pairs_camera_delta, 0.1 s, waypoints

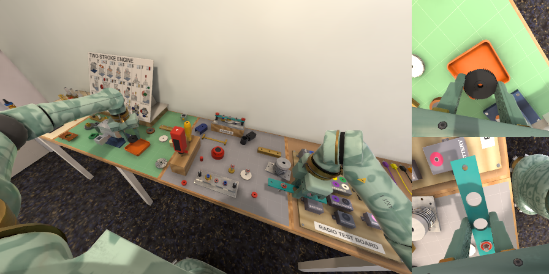R 294 171 445, -1 71 71, -34 66 -67, 27. L -360 4 674, 0 71 70, -95 22 -22, 45. Base. Head 20 45. Camera 560, 0 -71 -71

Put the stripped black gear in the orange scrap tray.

R: position x=+0 y=+0 z=+0 rotation rx=-0.6 ry=+0.0 rz=+0.0 grip=-27 | L: position x=+0 y=+4 z=+7 rotation rx=+0.2 ry=-0.8 rz=-0.2 grip=-10 | base forward=+0 left=-1 turn_left=+0.0 | head pan=-0.3 tilt=+0.1
